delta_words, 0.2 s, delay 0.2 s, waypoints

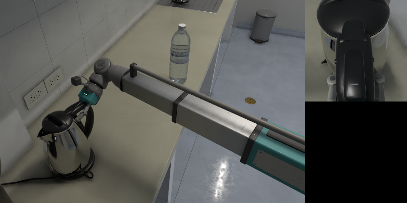R -260 617 626, -50 51 -70, -82 -2 57, 22. Camera 797, 0 66 75, 100 0 0

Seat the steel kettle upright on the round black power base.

R left 40 away 10 ccw 14 tipleft 1 close 21
